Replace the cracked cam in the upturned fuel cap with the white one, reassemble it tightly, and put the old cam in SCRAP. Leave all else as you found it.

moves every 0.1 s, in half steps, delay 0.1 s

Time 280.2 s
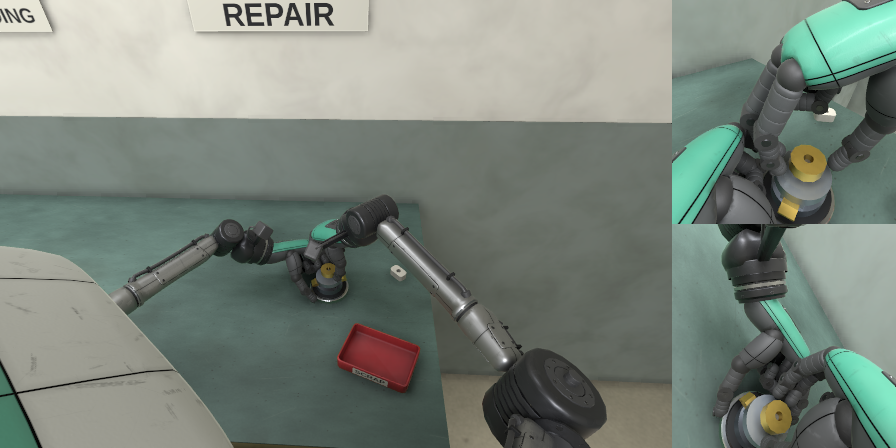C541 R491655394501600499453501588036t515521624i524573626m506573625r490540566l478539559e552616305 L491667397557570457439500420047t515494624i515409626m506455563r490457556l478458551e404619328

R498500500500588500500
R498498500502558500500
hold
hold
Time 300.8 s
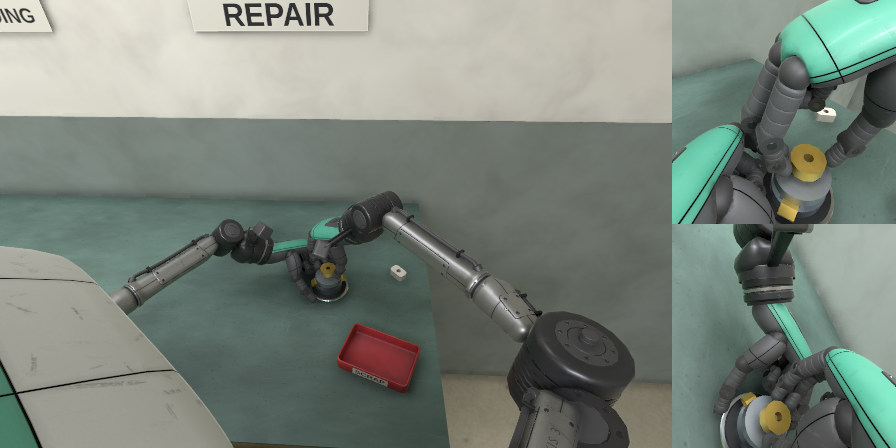C541 R491655394501600500432501573031t515524624i524570625m506570625r490540566l479539559e555602308 L491666397557570457440500420047t515494624i514409625m506455563r490457556l478458551e404619328

R500500498500584500500t500499500m500501500
R498500498502592500500
R498500500502574500500
R498498500502540500500
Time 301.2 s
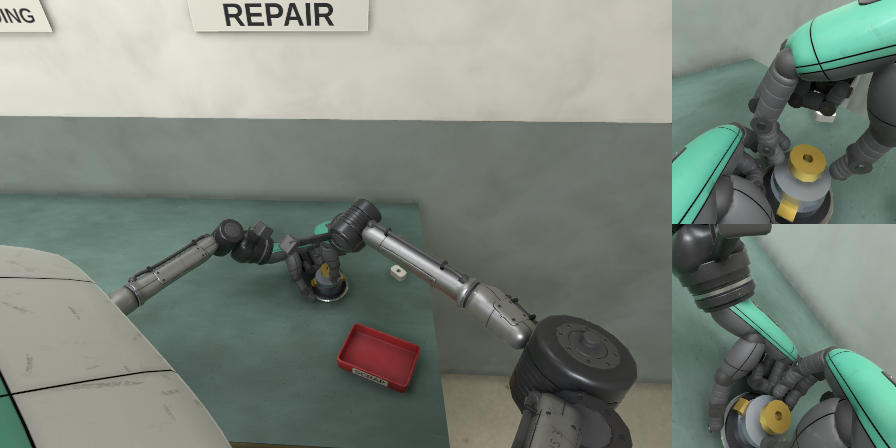C541 R491655394500600500483500599037t515521625i524573625m506573625r490540566l479539560e554603308 L491666396557570457440500420047t514494624i514409625m506455563r490457556l478458551e405618328

hold
hold
R500500500
Rt500506500i500495500m500495500
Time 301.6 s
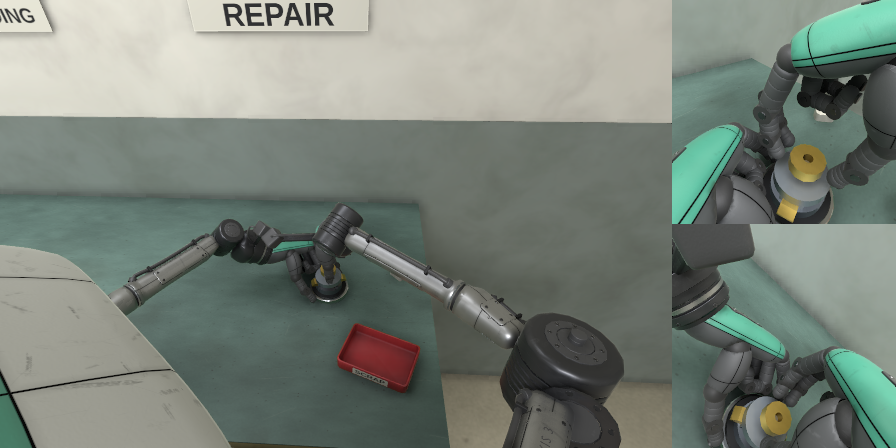C541 R491655394501600500494500600037t515521625i524573625m506573625r490540566l479539560e553603309 L491666397557570457439500420047t514494624i514409625m506455563r490457556l478458551e405618328

R498500500500498500500
R498500498500496500500t500506500i500495500m500495500
R500500498500492500500t500501500i500495500m500495500
R500500500498472500500i500495500m500495500
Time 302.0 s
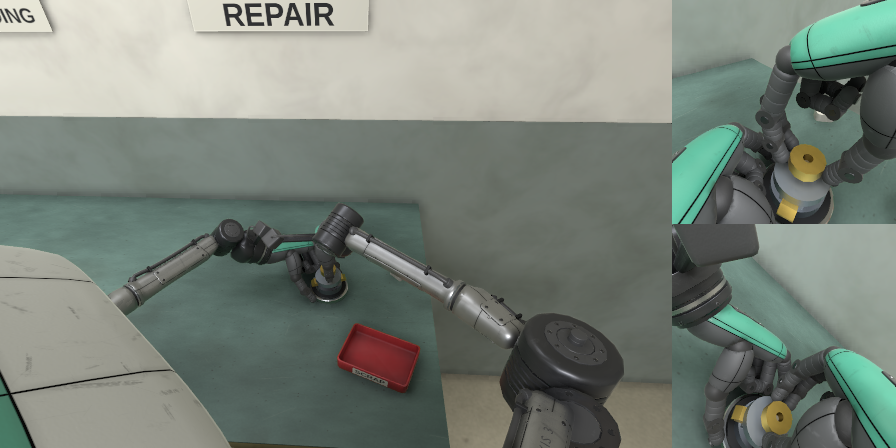C541 R491655394501600500492500600027t515526625i524568625m506567625r490540566l479539560e554603309 L491666397557570457439500420047t514494624i514409625m506455563r490457556l478458551e405618328

R500500500498438500500i499500500m500498500
R500500500500414500500t500508498i499499499m500499499r500500499
R502500500500408500500t500514497i499496499m500497498r500500497l500500497
R502498500500408500500t501517495i499493498m500495497l501500497
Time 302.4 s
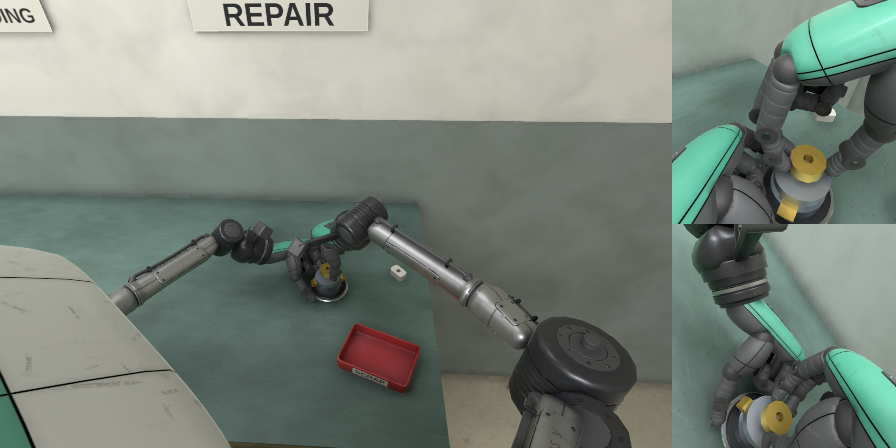C541 R491655394501600499448501586025t515526625i524567625m506566625r490540566l479539559e556603307 L491666396557570457439500420047t514494624i514409625m506455563r490457556l478458551e405618328

R500498502500406500500t501515496i499492498m500494498r500500497
R500498502500404500500m500493498r500500497l501501498
R498500500500402500500i499491498l501500498
R498498498500406500500r500500497l500500498
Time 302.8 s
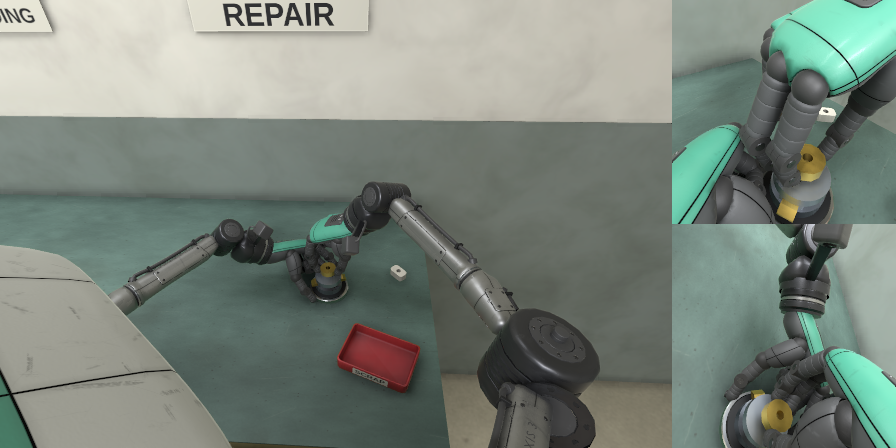C541 R491655395501600499404501526023t515528624i524567625m506566625r490540561l479540556e545605314 L491666397557570457439500420047t514494624i514409625m506455563r490457556l478458551e405618328

R498498498500424500500r500500497l500500498
R498498498500440500500
R500500498500446498500r500501497l500501498
R500498494500456498500
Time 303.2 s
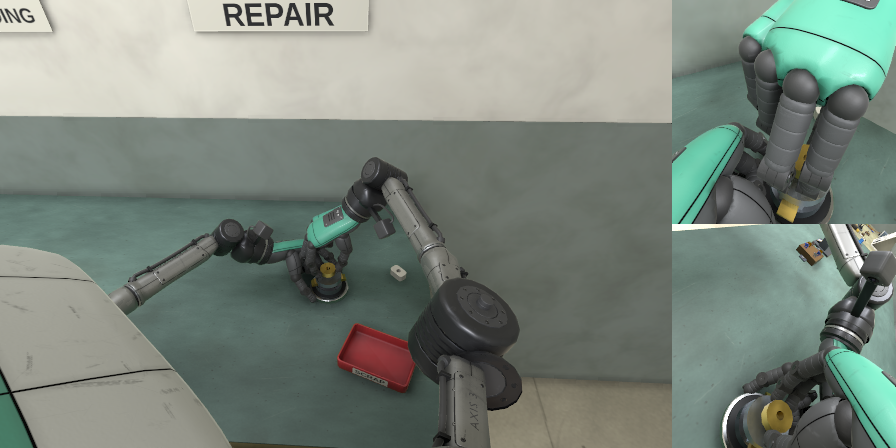C541 R491655395500600500401500483023t515528624i524566625m507566625r490540559l479540554e531602320 L491666397557570457439500420047t514494624i514409625m506455563r490457556l478458551e405618328

R498494494500474498500 Lt502473498
R500494496t503515496i499493498r500501499l500501499e448480506
Re472488505
hold
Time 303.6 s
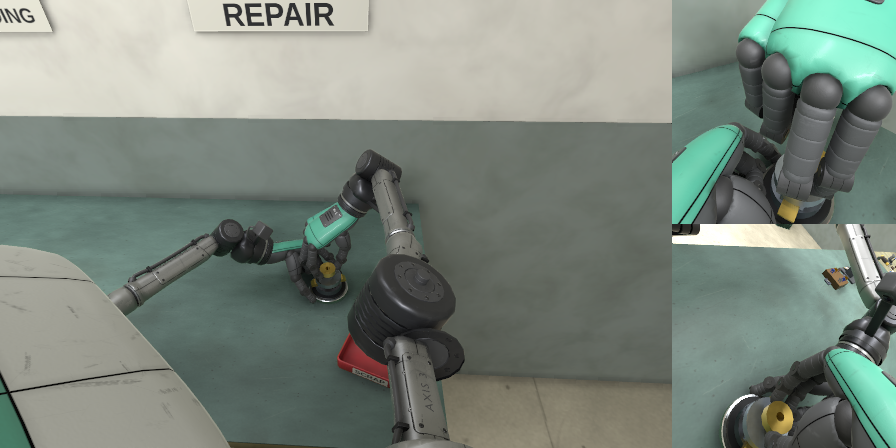C541 R491654394500600500405500467023t514527624i524565625m506565625r490541557l478541552e514596324 L491666396557570457439500421048t514495624i515410625m506455563r490457556l478458551e405618328

Rr499501499l500501499
hold
Lt501475498i502521500
Rt504517496m499493497r500501499 Lt501477498i502519500
Lt501478499i502518500
Lt501480499i501517500
